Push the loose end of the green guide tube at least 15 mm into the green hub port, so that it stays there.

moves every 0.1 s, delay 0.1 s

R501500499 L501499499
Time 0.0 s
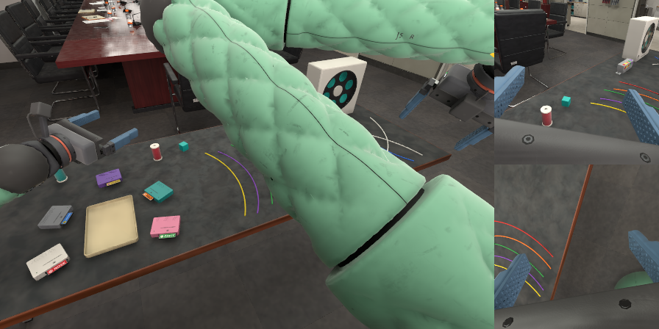C538 R593570364495590543579530446110e474517357 L419578387542507591589518458110e317595242

R503503502500498501500
R505509505500496501500
R507520512499492502500 L502498500
R507532520499488503495
R503540527499485505500
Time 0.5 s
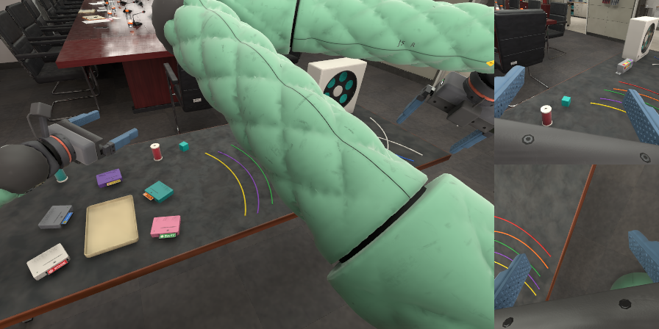C538 R595578369488590541583532455105e480520363 L419578387542507591589518458110e317595242

R498541531499484504491e511517512
R490538533500483504500e502508505
R482535534500483503492e498506500
R474531534501483503500e490503495
R467527535502484503491e483507492
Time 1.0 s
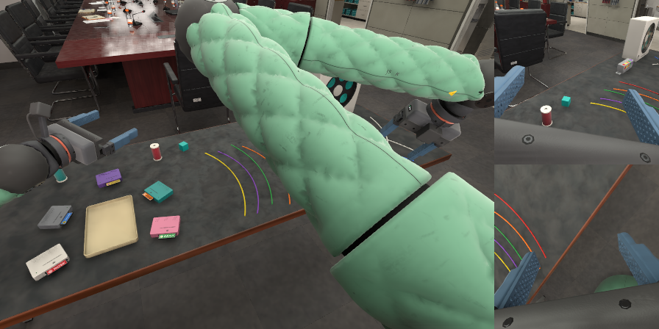C538 R588598386470589534591537481088e483523366 L419578387542507591589518458110e317595242

R463522534502485502500e482495487
R460518533502485501492e483490485
R458513531503485501500e479496484
R456512529503485500492e474509484
R455511528504486499500
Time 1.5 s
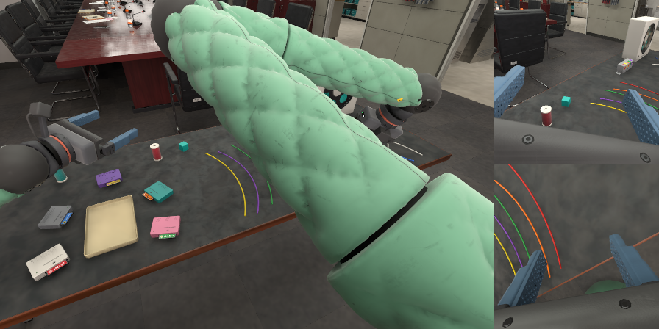C538 R567607403460588528592539507063e474521359 L419578387542507591589518458110e317595242

R454510528504487499491e476498481
R455508527504488498500e484485481
R455506526504488497492e490471480
R453506525505487496500e496464480
R453505525505488495492e503461482
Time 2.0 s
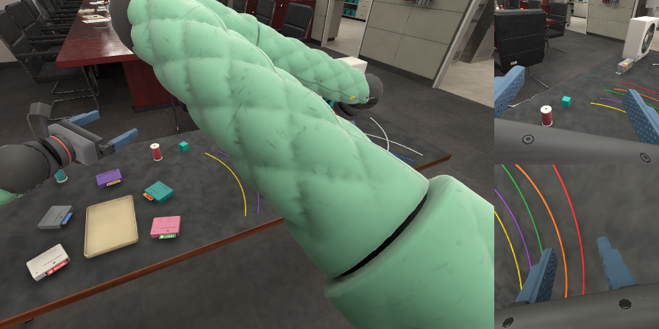C538 R543613417458588524589534530046e467511348 L419578387542507591589518458110e317595242

R452506525505488494500e505463483
R454506524504489494491e508468487
R453507524504489493500e510471490
R454507524504489493494e512475494
R453509524505489492500e513480498
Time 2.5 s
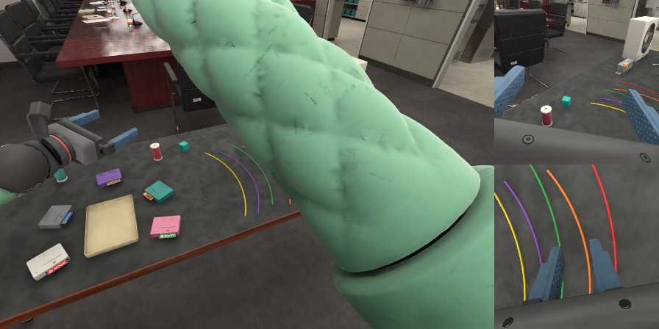C538 R518617431464591523584520551023e471492340 L419578387542507591589518458110e317595242

R455512524504490492500e507493501
R456515524504490491500e499506503
R457519524504490491500e493517506
R464522522503491492500e491523509
R472526519503493493500e489530512
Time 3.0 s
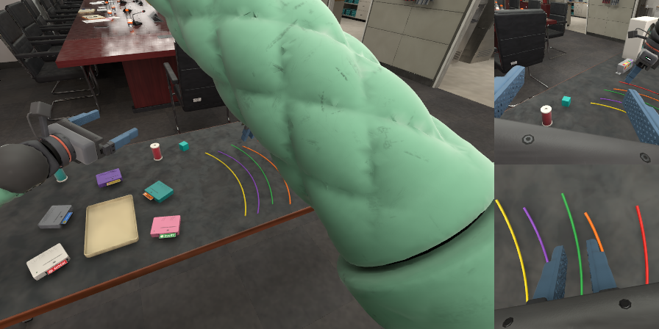C538 R495625443474594523575504566023e472492341 L419578387542507591589518458110e317595242

R481524514502496495500e490530512
R490517509e494524511
R498508504e497517509
R501503500
hold
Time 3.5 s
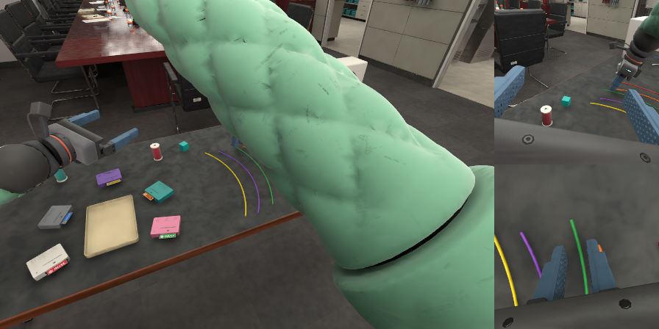C538 R490634447478595524573500569023e469500343 L419578387542507591589518458110e317595242

hold
hold
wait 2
R503498499
R504498499
hold
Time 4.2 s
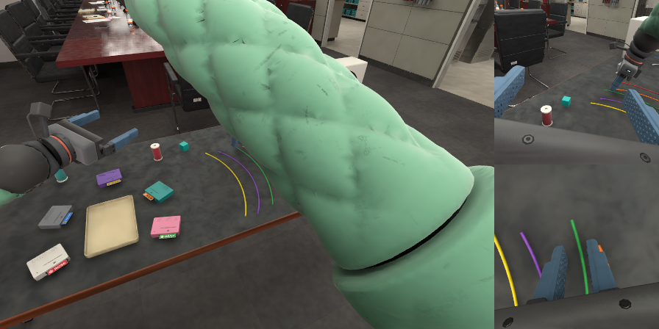C538 R490634447478595524573500569023e469499343 L419578387542507591589518458110e317595242

hold
hold
R501500500500500500493
R501502500
R502504500
R503504501
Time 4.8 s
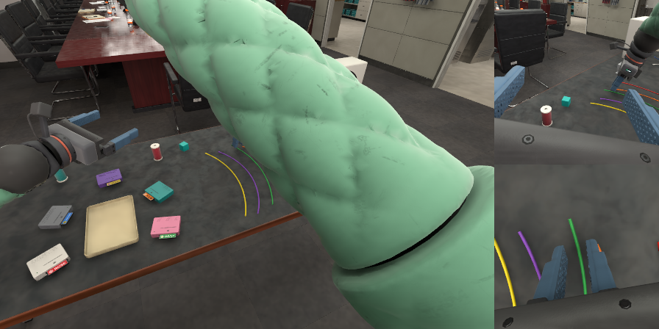C538 R490635448478595524573500569016e469500344 L419578387542507591589518458110e317595242

R502504501
R502505500
R501505499
R501505499
R501505499500500501500
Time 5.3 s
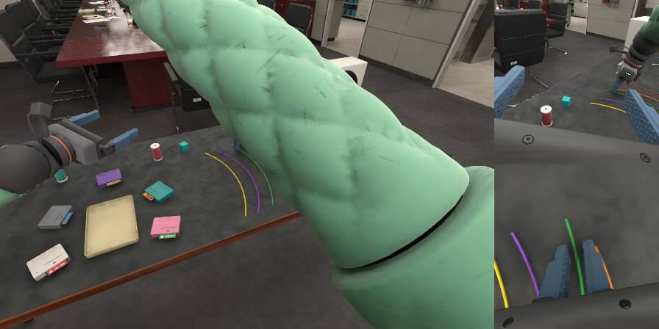C538 R491638448478595524573500568016e469502345 L419578387542507591589518458110e317595242

R501505499
R501499499500500500500
hold
R501499500
hold
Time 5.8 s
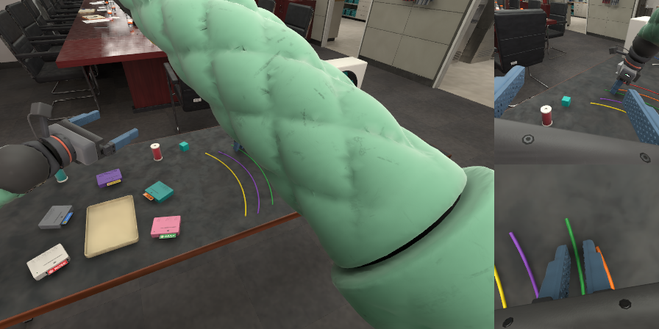C538 R490639448478595524573500568016e469503345 L419578387542507591589518458110e317595242

hold
hold
R501499500500500500484
hold
hold
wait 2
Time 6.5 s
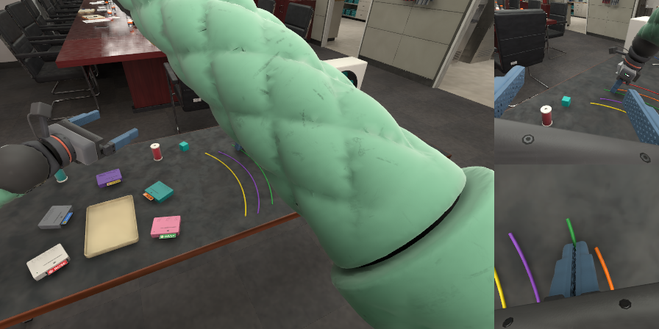C538 R490639448478595524573500568002e469503345 L419578387542507591589518458110e317595242

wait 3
R501499499
hold
hold
R502494499
R503487500500501501500
R506473501500503501500
R509462502500506500500e501487493
R511453502501510500500e510474491
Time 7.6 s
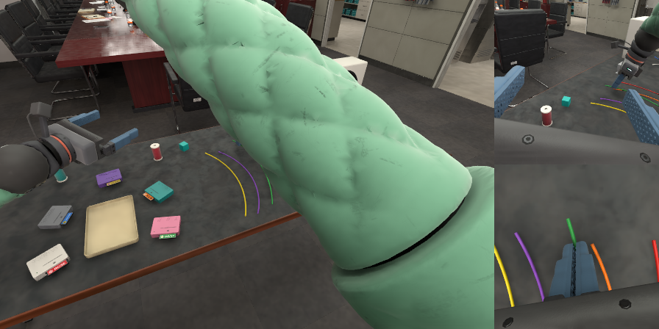C538 R492629448478594525576500565002e469498342 L419578387542507591589518458110e317595241

R512448503501513501500e514469490
R515446504500514501500e516469490
R518445505500515501500e513473490
R525452507500513500500e509484494
R533458510500510500500e508493500
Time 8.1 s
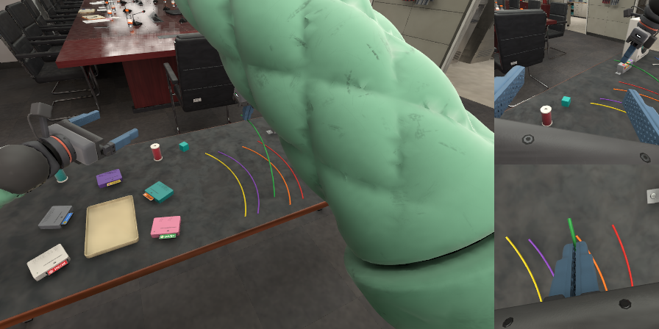C538 R500603451484594530589501545002e477479335 L419578387542507591589518458110e317595242

R543469513e515498511
R549479514500502500500e523500520
R552490515e528502526
R554497516e528508529
R554504516e518521531
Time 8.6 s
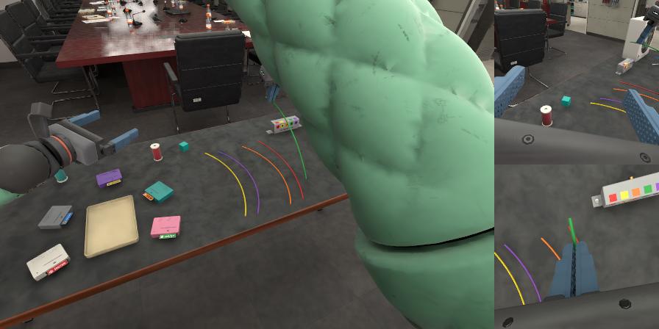C538 R524594459486594531591501541002e490476342 L419578387542507591589518458110e317595242

R552509516e513529533
R548517516e508537535
R545526516501500500500e508543537
R537537515e502552537
R527544514e500554534
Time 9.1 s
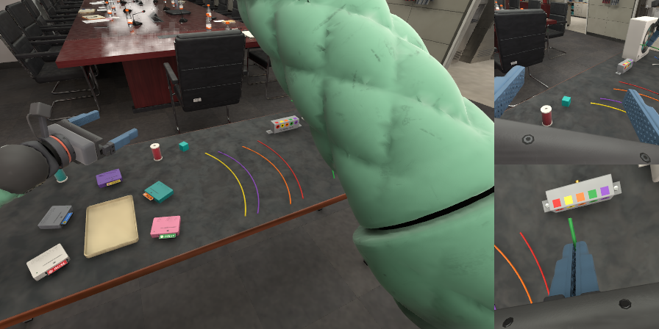C538 R548605467485594531591501541002e495491357 L419578387542507591589518458110e317595242

R515548511e500551529 L501498499
R509549508e495555525
R504542505e494548519
R500534503
R500522502
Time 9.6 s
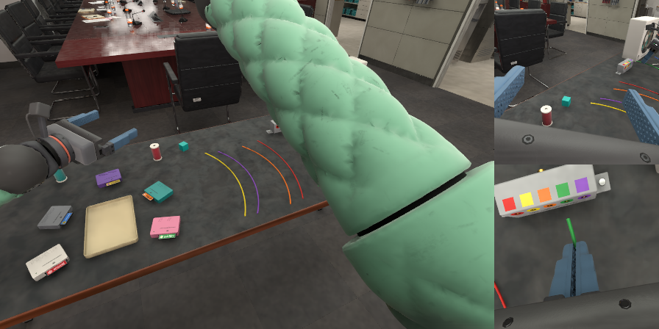C538 R551628471486594531591500541002e493512367 L419578386542507591589518458110e317595241

R500514501
R501506500 L502499499
hold
hold
R500499499
hold
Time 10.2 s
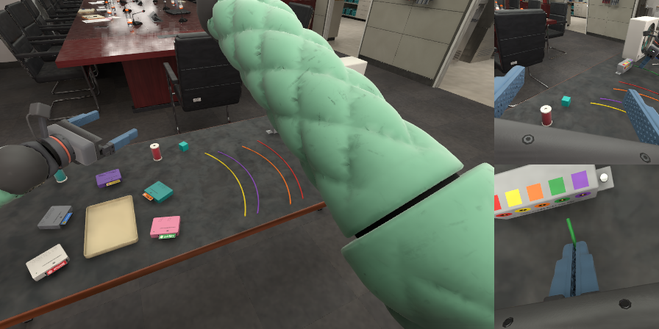C538 R551632472486594531591500541002e494514368 L419578387541507591589518458110e317595241

hold
hold
R500499501500501500500
R499498503500502500500
R498498504500503500500
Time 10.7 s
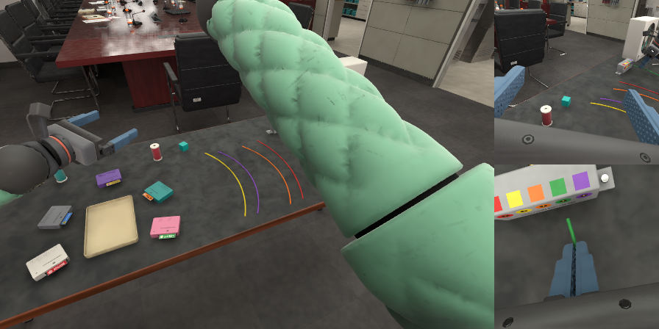C538 R551632472486594531592500539002e493515368 L419578387542507591589518458110e317595241

R498498504501503501500
R498498505501503501500
R498498505
R498499505
R499499505
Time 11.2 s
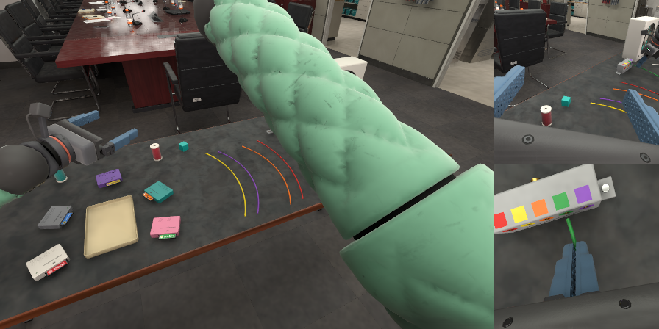C538 R549632475487594533593501536002e492516368 L419578387542507591589518458110e317595241

R500499505
R499499504
R499499504
R498499505e503510505
R499499505
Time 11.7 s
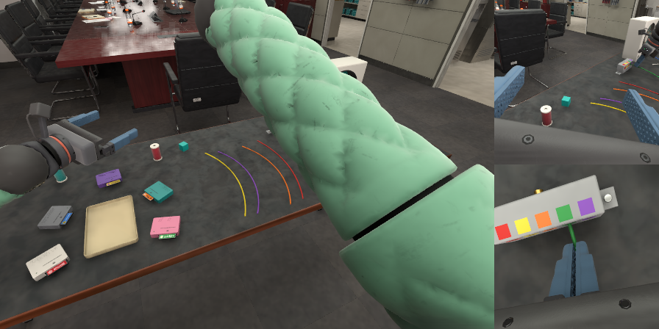C538 R548632478487594533593501536002e493518369 L419578387542507591589518458110e317595241

R499499505
R499499505
R498499505
R498499505
R501499499
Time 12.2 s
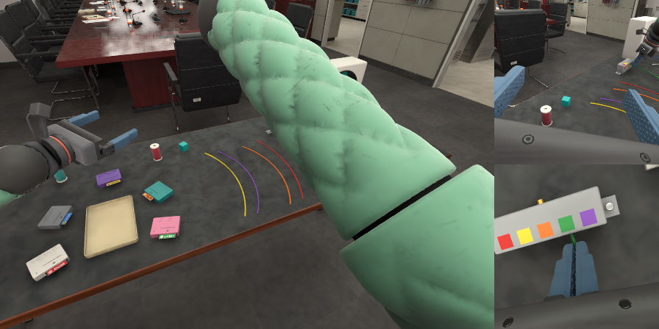C538 R547632480487594532593501536002e493519370 L419578387542507591589518458110e317595241

R502499499501500500500
hold
R501499500
hold
hold
R501499499
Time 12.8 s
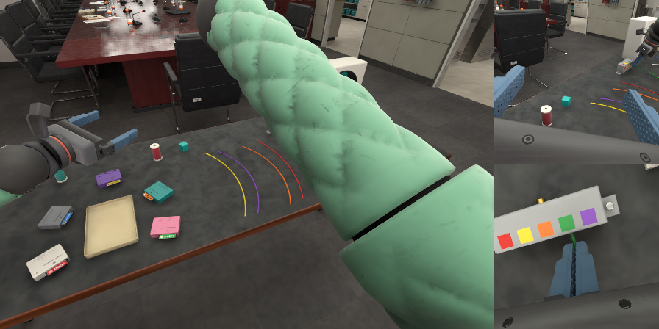C538 R547632479487594532593500536002e493519369 L419578387542507591589518458110e317595241

hold
hold
hold
R501499500500500500518
hold
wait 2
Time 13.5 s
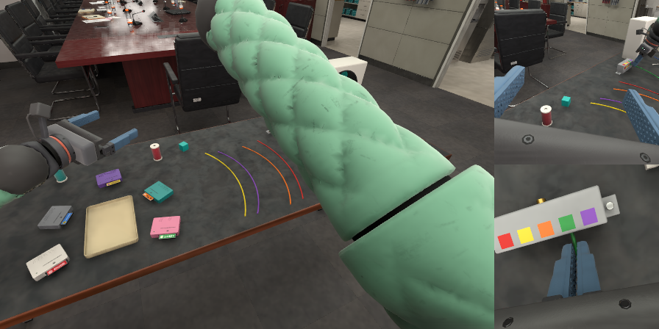C538 R547632479487594532593500536020e493519369 L419578387542507591589518458110e317595241

hold
R502494498
R502488498
R503477495
R504467491e498488495
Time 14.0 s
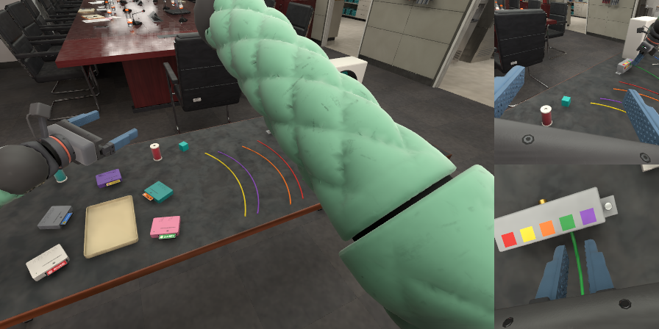C538 R548627478487594532593500536020e492516367 L419578386542507591589518458110e317595241

R507458486e498479491
R509453481e497476488
R510456479e496479488
R510462480e496483489
R508474484
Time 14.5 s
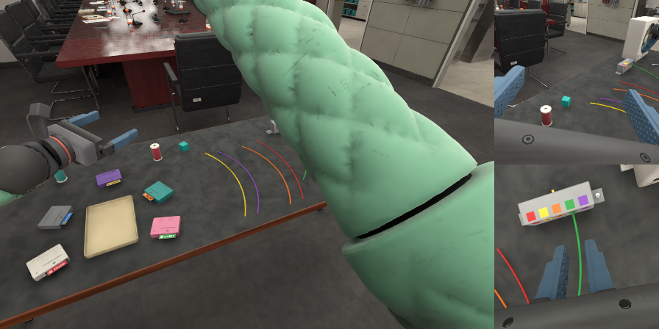C538 R551606470487594533593500536020e490501360 L419578387542507591589518458110e317595241

R507482489
R504491494
hold
hold
hold
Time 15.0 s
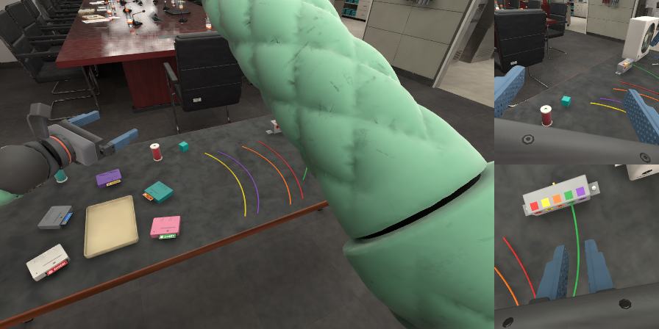C538 R553602467487594532593500536020e489498358 L419578387542507591589518458110e317595241

hold
hold
hold
hold
hold
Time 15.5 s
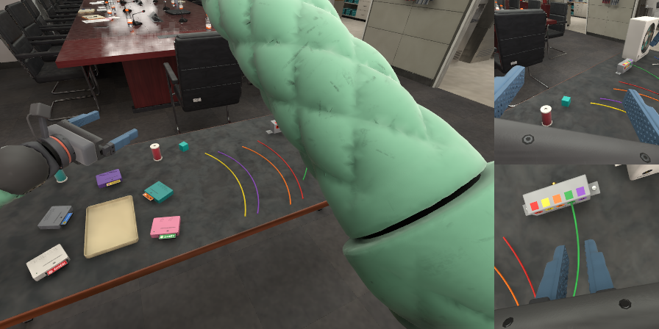C538 R553602467487594532593500536020e489498358 L419578387542507591589518458110e317595241

hold
hold
hold
hold
hold
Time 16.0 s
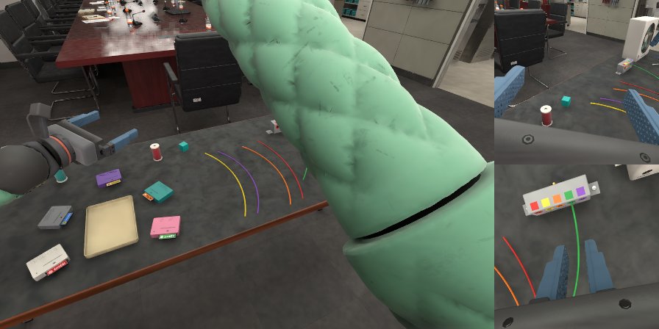C538 R553602467487594532593500536020e489498358 L419578387542507591589518458110e317595241

done
